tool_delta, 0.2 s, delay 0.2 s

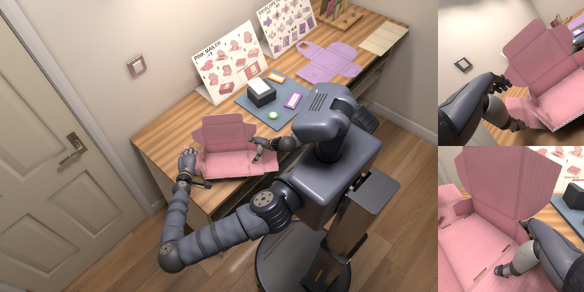R 9 1346 886, -58 79 -19, -42 -9 90, 82, tips 20 -2 124, 21 96 125, 5 94 125, -8 95 120, -26 92 108. L -239 1222 770, 2 85 53, -7 53 -85, 80, tips 15 1 125, 21 -94 125, 4 -94 125, -12 -95 122, -28 -96 107. Base. Camera 2184, -9 82 57, 99 11 0

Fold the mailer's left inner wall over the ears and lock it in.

R490496510504500502498t495501500i500498500m499500500r495494502l499499500 L526481508485512530501t500500500i501500500m500499500r500500500l500500500 B500500500
